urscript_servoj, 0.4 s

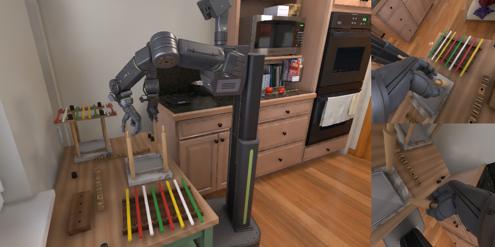R joints 103 11 -125 106 94 -76 151, 401 -40 231, -29 23 -93, 38 -86 -33, 12, tips 11 25 104, 18 53 105, 4 47 104, -8 36 47, -18 35 42. L joints 106 23 -131 85 113 -78 -144, 523 187 267, 38 7 -92, 90 -28 34, 30, tips 12 -18 105, 20 -60 105, 5 -61 106, -8 -34 55, -18 -33 50. Torso joints 840. Base. Camera 417 1066 614, -16 -92 -35, -98 17 -2
servoj([1.7905, 0.1937, -2.1743, 1.8495, 1.6462, -1.3199, 2.6333]) # right
rq_move(218) # right
set_thumb([0.011, 0.025, 0.104]) # right
set_index([0.018, 0.053, 0.105]) # right
set_middle([0.004, 0.047, 0.104]) # right
set_ring([-0.008, 0.036, 0.047]) # right
set_little([-0.018, 0.035, 0.042]) # right
servoj([1.8558, 0.4070, -2.2824, 1.4780, 1.9753, -1.3611, -2.5048]) # left
rq_move(161) # left
set_thumb([0.012, -0.018, 0.105]) # left
set_index([0.020, -0.060, 0.105]) # left
set_middle([0.005, -0.061, 0.106]) # left
set_ring([-0.008, -0.034, 0.055]) # left
set_little([-0.018, -0.033, 0.050]) # left
set_torso([0.840])
set_base([0.000, 0.000, 0.0000])

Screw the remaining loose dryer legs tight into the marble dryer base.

servoj([1.7872, 0.2009, -2.1730, 1.8389, 1.6512, -1.3178, 2.6192]) # right
rq_move(253) # right
set_thumb([0.023, 0.054, 0.090]) # right
set_index([0.017, 0.035, 0.098]) # right
set_middle([0.004, 0.046, 0.104]) # right
servoj([1.7870, 0.3816, -2.3097, 1.4383, 1.9513, -1.3008, -2.5075]) # left
rq_move(160) # left
set_middle([0.005, -0.061, 0.105]) # left
set_ring([-0.008, -0.034, 0.054]) # left
set_base([0.000, 0.000, 0.0004])
